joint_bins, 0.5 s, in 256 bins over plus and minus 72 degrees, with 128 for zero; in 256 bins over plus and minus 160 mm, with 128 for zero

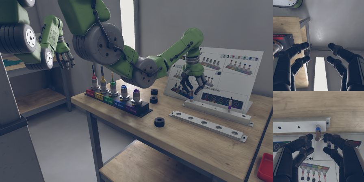R joints 7 15 25 70 142 117 44, 623 -252 90, 26 0 -97, 0 100 0, 23, tips 18 -19 147, 18 20 147, -18 19 147, -18 -20 147. L joints 47 -21 63 82 113 163 -27, 360 456 160, 14 0 -99, 0 100 0, 42, tips 18 29 146, 18 -29 146, -18 -29 147, -18 29 147. Torso joints 742. Base. Camera -162 -595 425, 68 63 -38, 66 -75 -4

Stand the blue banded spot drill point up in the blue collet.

128 128 127 127 129 126 129 10 128 132 128 128 123 128 128 121 128 128 134 128 128 128 128 128 128 128 128 86 128 128 128 128 128 128 128 128 128 128 128 128 128 128 128 128
